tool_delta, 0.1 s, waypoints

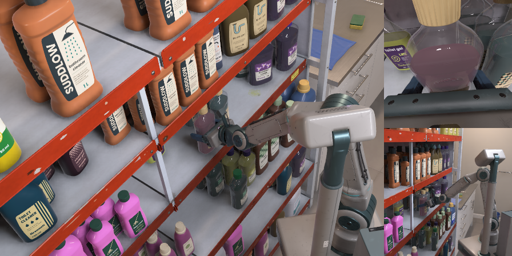R -105 1170 1132, -67 39 64, 69 0 72, 80. Camera 2370, -9 71 70, 99 12 0

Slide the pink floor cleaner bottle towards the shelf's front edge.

R490500503500500499490
